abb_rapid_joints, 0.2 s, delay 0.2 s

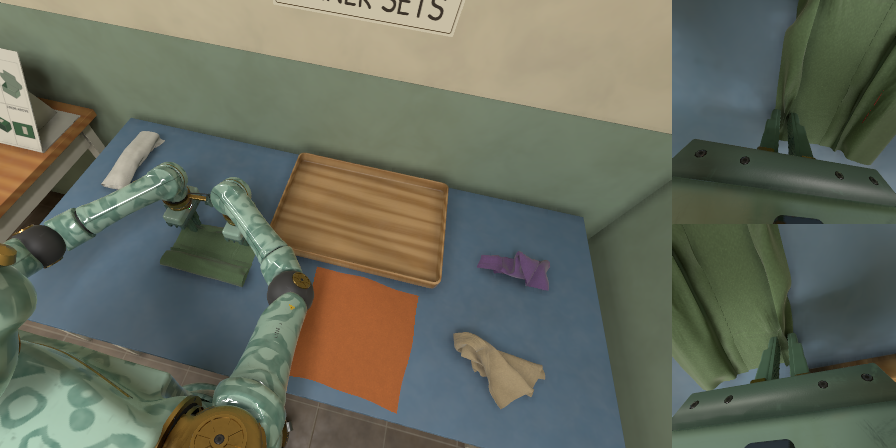R joints 68 3 -67 62 88 -112 -2, 550 -21 13, 1 0 -100, 100 0 1, 13. L joints 60 19 -55 76 88 -118 -8, 553 141 13, 2 -1 -100, -100 0 -2, 12. Torso joints 287. Base. Camera 136 -342 874, 53 8 -85, 24 -97 5
T_ROB_R: MoveAbsJ [67.8,3.0,-66.7,61.6,88.4,-111.6,-2.3], vmax, fine, tool0;
T_ROB_R: g_MoveTo 13.0;
T_ROB_L: MoveAbsJ [59.7,19.3,-54.8,76.2,88.5,-117.7,-7.7], vmax, fine, tool0;
T_ROB_L: g_MoveTo 12.2;
Set_torso [287.3];
Set_base [0.0,0.0,0.0];

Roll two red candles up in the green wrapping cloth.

T_ROB_R: MoveAbsJ [67.8,2.7,-66.8,60.9,88.8,-112.0,-2.4], vmax, fine, tool0;
T_ROB_R: g_MoveTo 10.0;
T_ROB_L: MoveAbsJ [59.4,19.3,-54.8,76.2,88.0,-117.1,-8.1], vmax, fine, tool0;
T_ROB_L: g_MoveTo 9.2;
Set_base [0.0,0.1,0.0];
